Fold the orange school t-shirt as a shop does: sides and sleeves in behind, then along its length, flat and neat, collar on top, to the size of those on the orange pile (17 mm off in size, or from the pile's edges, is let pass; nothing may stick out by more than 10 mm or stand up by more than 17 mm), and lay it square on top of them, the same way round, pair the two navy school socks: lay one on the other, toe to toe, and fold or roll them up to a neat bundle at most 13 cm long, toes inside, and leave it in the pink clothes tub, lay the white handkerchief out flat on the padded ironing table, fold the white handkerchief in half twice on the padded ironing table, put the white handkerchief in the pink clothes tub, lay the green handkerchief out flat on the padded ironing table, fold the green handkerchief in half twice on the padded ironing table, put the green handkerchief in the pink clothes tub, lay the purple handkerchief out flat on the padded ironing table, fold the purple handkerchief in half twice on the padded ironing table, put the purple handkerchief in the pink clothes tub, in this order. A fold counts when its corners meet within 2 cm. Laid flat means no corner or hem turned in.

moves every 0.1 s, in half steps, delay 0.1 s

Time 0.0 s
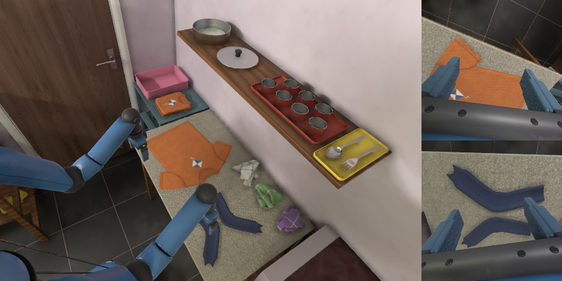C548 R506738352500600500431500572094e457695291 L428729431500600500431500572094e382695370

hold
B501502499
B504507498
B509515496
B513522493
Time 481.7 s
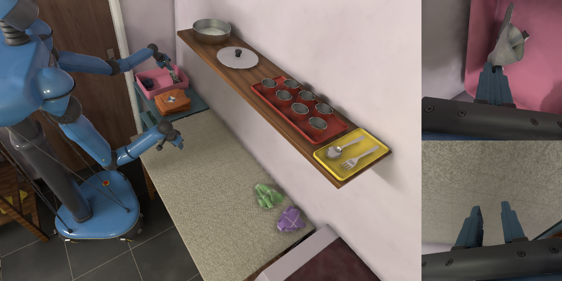C548 R470761472523593530416504554031e390744429 L439755650547583530430556455003e362706571

L470534480
L470538478
L468538480
L470536480
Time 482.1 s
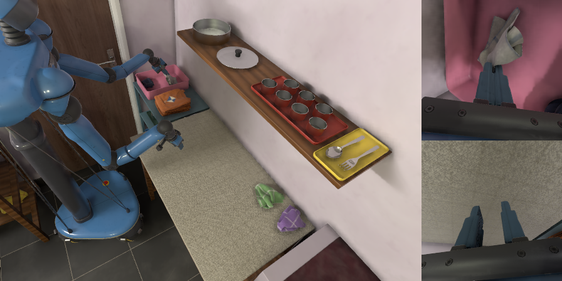C548 R470761472523593530416504554031e390744429 L432763645547583530430556455003e354718565

L471536482
L473536483
L473534483
L479530486
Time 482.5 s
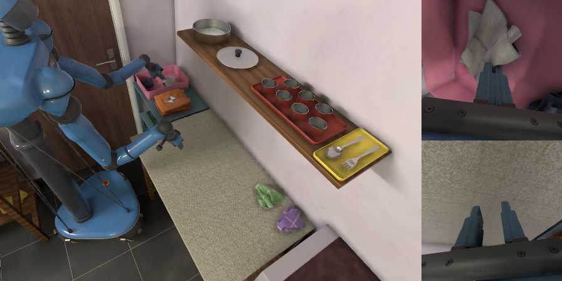C548 R470761472523593530416504554031e390744429 L426770641547583530430556455003e350723561

L482528489
L484526490
L486524490
L491516494
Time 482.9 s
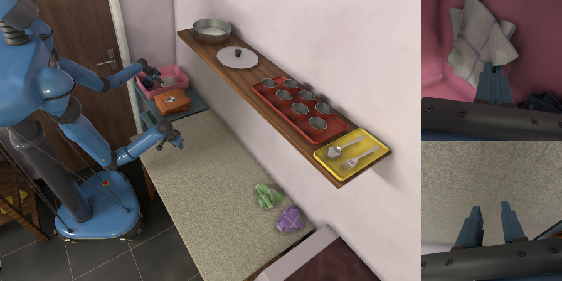C548 R470761472523593530416504554031e390744429 L422777639547583530430556455003e347728558

hold
hold
L498498500500500500510
L498496500500500500515
L499496498
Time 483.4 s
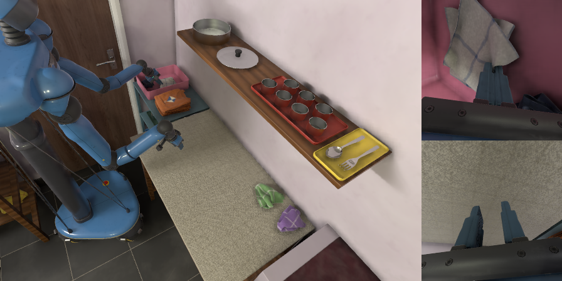C548 R470761472523593530416504554031e390744429 L421778638547583530430556455003e346729557

L499496498500500500517
L493490496
L489482493
L487480493
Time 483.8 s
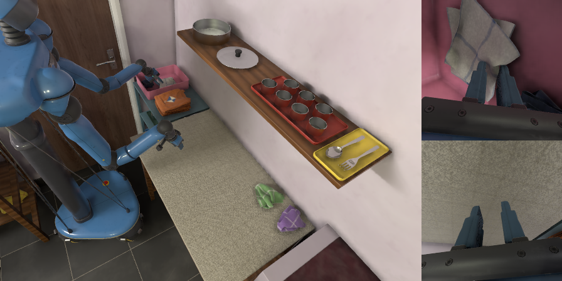C548 R470761472523593530416504554031e390744429 L420776638547583530430556455020e345729556

L489480493
L489480493
L492478492500500502507
L513464489499504506500
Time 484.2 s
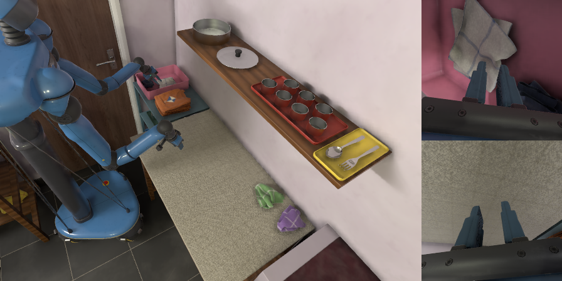C548 R470761472523593530416504554031e390744429 L418771636547583530430556455020e343731554

L537448485497508512511
L548440483497510514500
L550442482497510514515
L548442481497510514500
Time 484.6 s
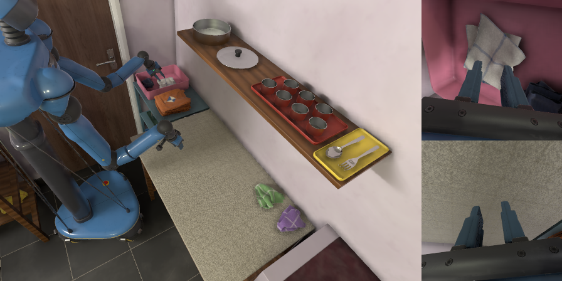C548 R470761472523593530416504554031e390744429 L426760633542587526423549458035e349727557

L546440483498510516505
L546440483498510516500
L544444482497508514500
L526466488498506508500
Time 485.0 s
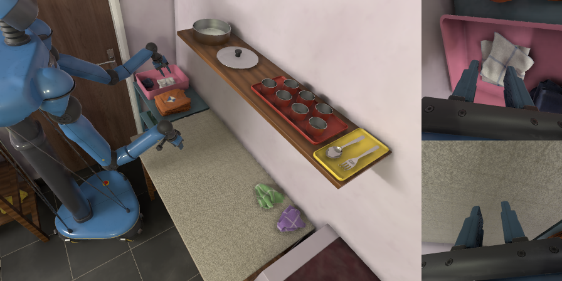C548 R470761472523593530416504554031e390744429 L436747629533592521415539464040e361716561

L507488498
L500498500
hold
L500500500500502500497
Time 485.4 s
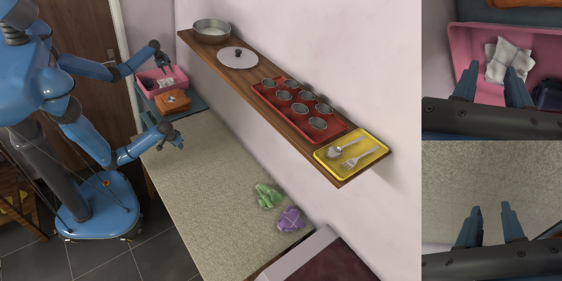C548 R470761472523593530416504554031e390744429 L438744628531593520414537465040e365712563

L500504502504512501497
L499506504506524501500
L499508504508530502500
L499506504508530502500
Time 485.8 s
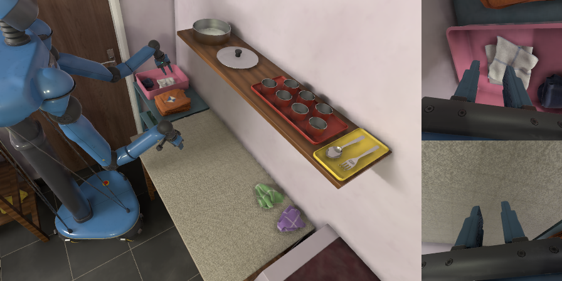C548 R470761472523593530416504554031e390744429 L438745628533593519410537477037e364712563

L499508504507530504500
L499506504509530504497
L499506504510530502500
L500508502508530502500
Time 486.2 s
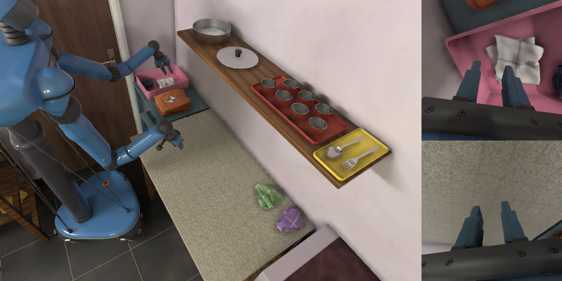C548 R470761472523593530416504554031e390744429 L438747629535592517406535502034e363712564

L500508502507530504500
L499506504507530504497
L499506504508530502500
L499508504508530502500
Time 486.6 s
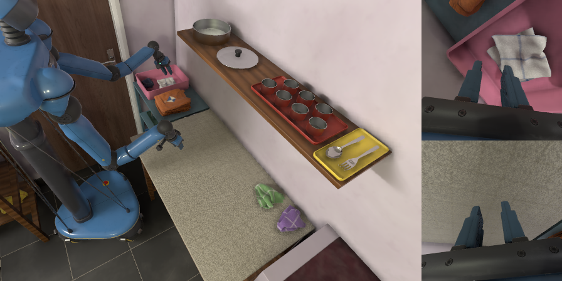C548 R470761472523593530416504554031e390744429 L438749630536592514409532526031e363711565

L499508504509530504500
L499508504509530504500
L502512500508530500500
L504514499507532498497
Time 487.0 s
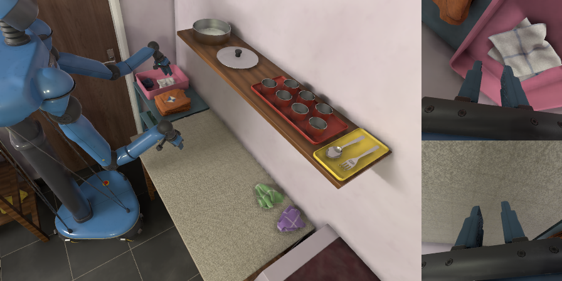C548 R470761472523593530416504554031e390744429 L438751631537592512417527548031e363710566

L505516497504534499500
L504516499504534499500
L504516499507532498500
L504516499507532498500
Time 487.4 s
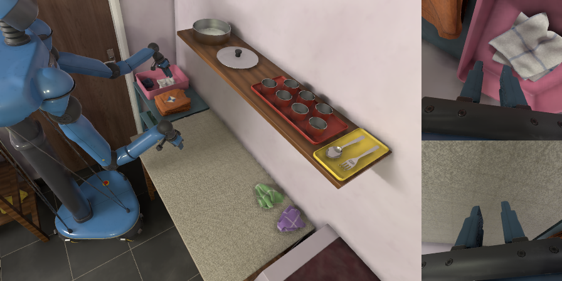C548 R470761472523593530416504554031e390744429 L439755631540591506433526569028e362709568

L504516499507532498500
L505516497507532498500
L503518497506532500500
L502516499504534499500
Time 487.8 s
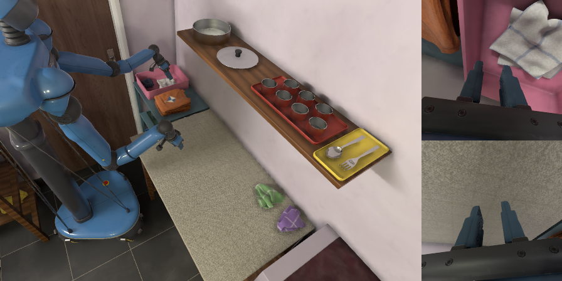C548 R470761472523593530416504554031e390744429 L441759630543590500453522585028e363707570

L504516499505534497500
L504516499507532498500
L502516499506532500500
L502514499506530500500
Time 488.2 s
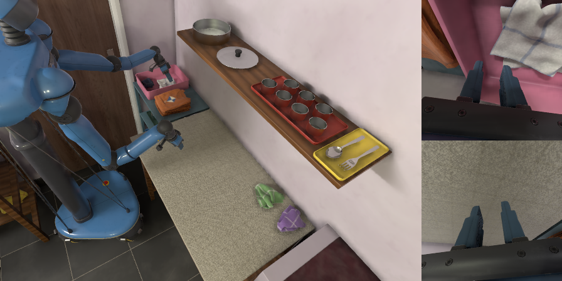C548 R470761472523593530416504554031e390744429 L441763630542590492480518596028e365697575

L502508499504518499500
hold
hold
L500500500500500500500
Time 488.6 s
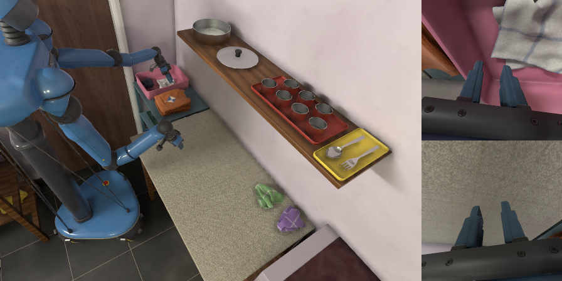C548 R470761472523593530416504554031e390744429 L442765630542590490488517598028e367693576

hold
R500504500 L500502500e500506500
R500516500e500518500 L500516500e498522500
R500532500e500534500 L500532500e500534500
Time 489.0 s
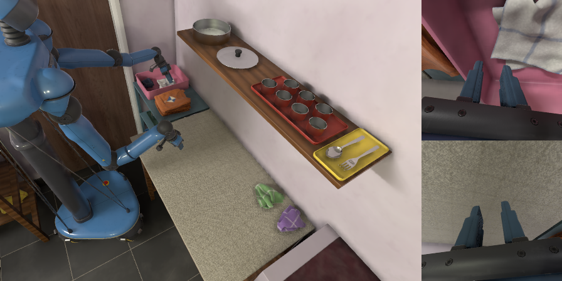C548 R470762472523593530416504554031e390745429 L442765630542590490488517598028e367693576

R500540500e500540500 L500540500e500540500
R500534500e502538500 L500534502e500538500
R500520500e502524500 L500520502e500524500
L500506500
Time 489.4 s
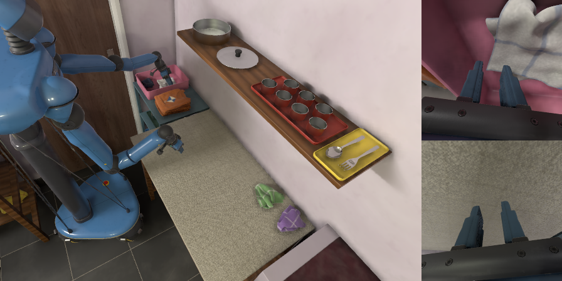C548 R470770472523593530416504554031e390753429 L442774630542590490488517598028e367701576

R499500498
hold
hold
hold
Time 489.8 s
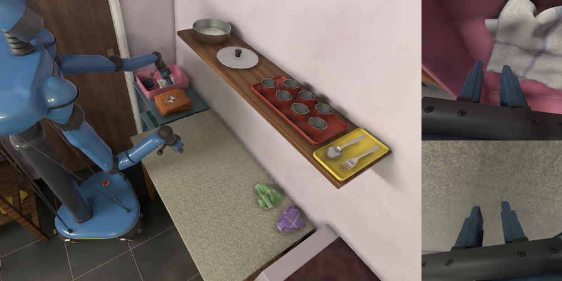C548 R470771471523593530416504554031e390754429 L442774630542590490488517598028e367702576

L511508499509500496500
L519516497518500492500
L522520493523500491500
L522516495523500491500
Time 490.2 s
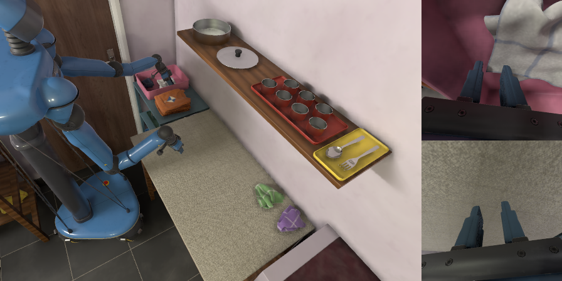C548 R470771471523593530416504554031e390754429 L445776629545589498488508599028e366709573

L513516497514500495500
L504514499
L500512500
L500512500500500500494
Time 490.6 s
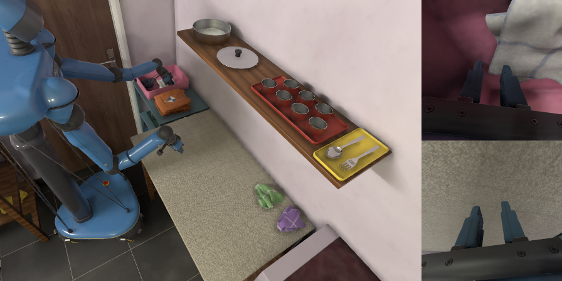C548 R470771471523593530416504554031e390754429 L447779629548588505488500599028e365716568

L500508502
L497506503500500500490
hold
R501500502 L499506504498500500495
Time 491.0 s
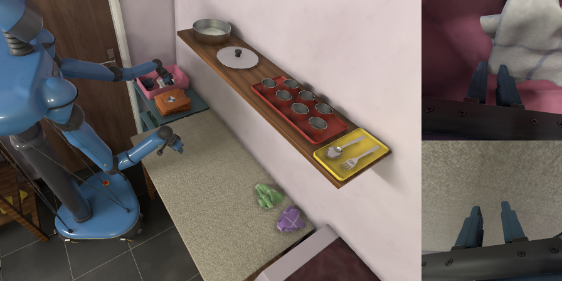C548 R470771471523593530416504554031e390754429 L447780630548587506488499599018e365715569

L499506504
L499506504498500501496
L499508504
L497508503500500500497
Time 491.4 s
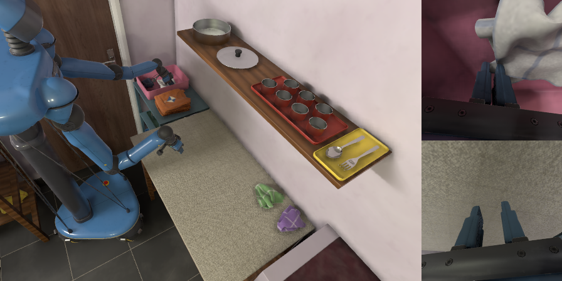C548 R470771471523593530416504554031e390754429 L447780631548587506488500599009e366713570

L497506503
L497508503500500502495
L499508506
hold
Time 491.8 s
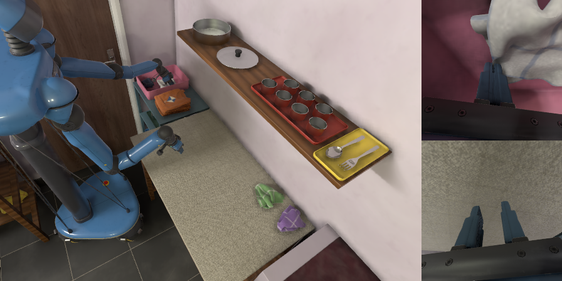C548 R470771471523593530416504554031e391754429 L447780632548587506488499599001e366712571

L498506501
hold
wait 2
L498500501
L498494501498498500500
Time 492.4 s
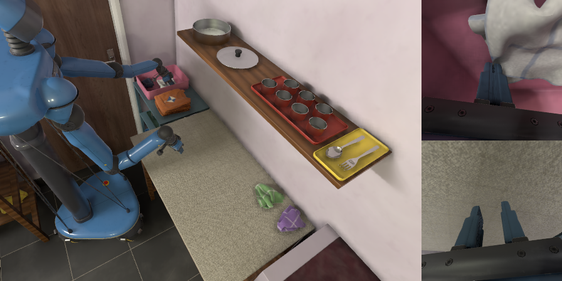C548 R470771471523593530416504554031e391754429 L447780632548587506488500599001e366710571

L497490503
L499488504500496500500
L502490509502488499500
L505494514501480496500
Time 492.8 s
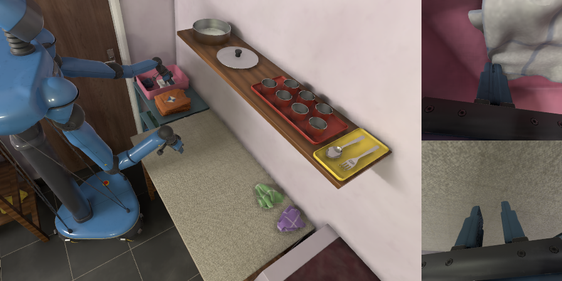C548 R470771472523593530416504554031e391754429 L447778633548587507485500599001e365712570

L506496516501478496500
L506498516501478496500
L506498516501478496500
L504498516501480496500
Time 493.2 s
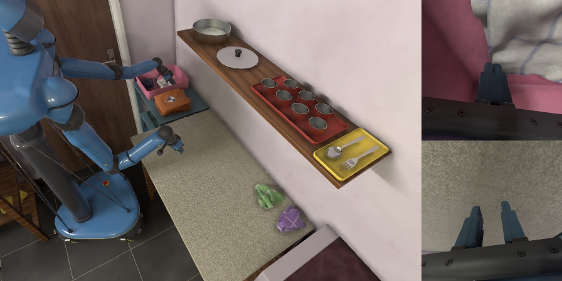C548 R470771472523593530416504554031e391754429 L448777636549586515471500596001e366713570

L502498509501488496500
hold
hold
hold
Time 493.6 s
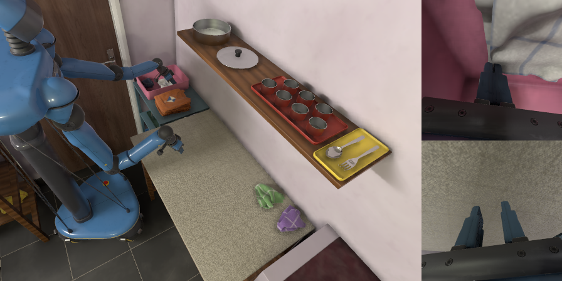C548 R470771472523593530416504554031e391754429 L449777638549585520462500592001e366713569

L505502505500492500500
L508502510500486498500
L510502511500484498500
L510504511502484499510
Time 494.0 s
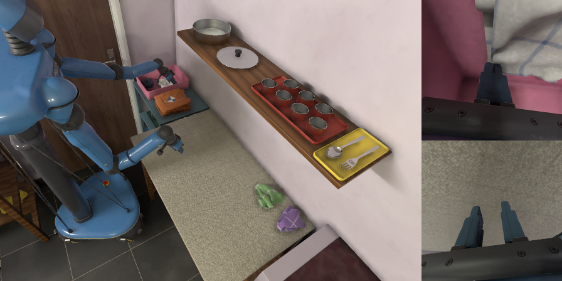C548 R470771472523593530416504554031e390754429 L450777639549584523457500590001e367712569

L507502504502490499508
L503500495500498500517
L504498493
L504498493500500500512
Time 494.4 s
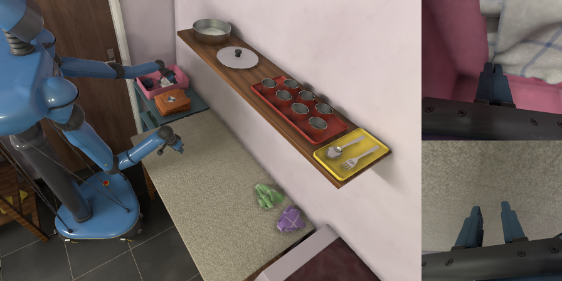C548 R470771472523593530416504554031e390754429 L451778640547584527450500587009e369710569

L500486494
L493474494500500500514
L489470495
L489468495500500500507
